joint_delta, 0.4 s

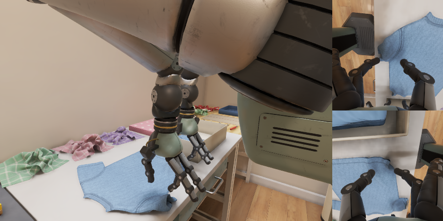R joints 115 28 -122 135 -62 3 11, 358 -129 58, -1 -1 -100, -100 -1 1, 44, tips 0 -39 145, 23 98 133, 0 23 147, -23 103 129. L joints 112 19 -113 139 -65 2 27, 311 78 65, -1 0 -100, 100 0 -1, 47, tips 0 39 145, 23 -102 129, 0 -26 147, -23 -103 129. Torso joints 648. Base. Camera 66 456 352, 54 -82 -19, -83 -55 5

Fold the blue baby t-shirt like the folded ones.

R500500500500500500500481t500514500i500504496m500495499r500499501 L500500500500500500500479t500487499i500500501m500514496r500501501 B500500500
